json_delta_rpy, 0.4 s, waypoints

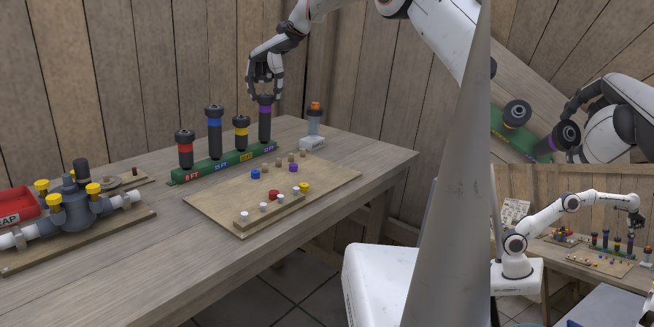R 803 362 967, 1 1 -100, 57 82 1, 21, tips 1 36 177, 40 93 179, 9 63 99, -14 59 88, -30 57 79. Base. Camera -270 280 1218, 90 12 -41, 13 -99 1

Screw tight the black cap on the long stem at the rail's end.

{"arm": {"position": {"x": -0.5, "y": -0.1, "z": -0.3}, "rotation": {"roll": -0.1, "pitch": 0.0, "yaw": -0.1}, "grip": 0.10, "thumb": {"thumb_x": 21.6, "thumb_y": 9.4, "thumb_z": -3.1}, "index": {"index_x": -16.2, "index_y": -8.6, "index_z": -3.8}, "middle": {"middle_x": 0.0, "middle_y": 0.0, "middle_z": -0.3}, "ring": {"ring_x": -0.1, "ring_y": 0.0, "ring_z": 0.3}, "little": {"little_x": -0.2, "little_y": 0.0, "little_z": -0.9}}}
